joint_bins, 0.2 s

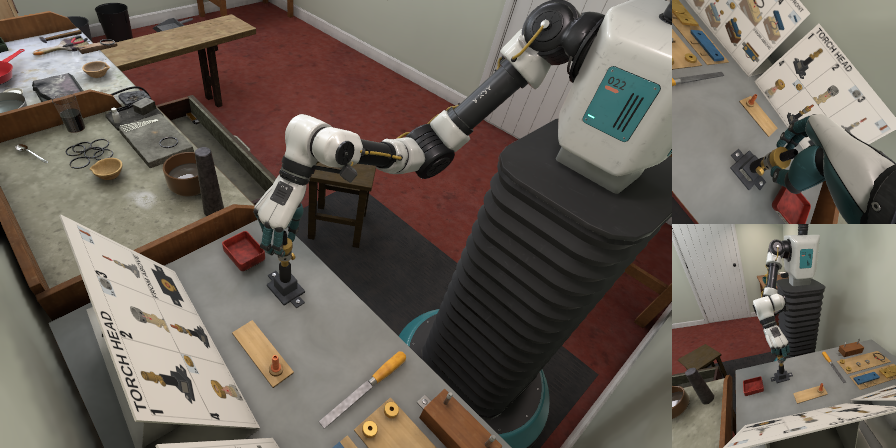R joints 28 17 91 29 -84 -17, 563 -304 158, -1 -1 -100, 94 34 -1, 27, tips 15 26 124, 23 68 125, 5 68 125, -10 43 56, -22 42 51. Torso joints 435. Base. Camera 888 204 828, -47 -52 -71, -78 63 6

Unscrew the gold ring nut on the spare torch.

147 139 99 178 109 51 34 128 128 128 128 128 128 128 128 128 128 128 128 128 128 128 128 128 128 128
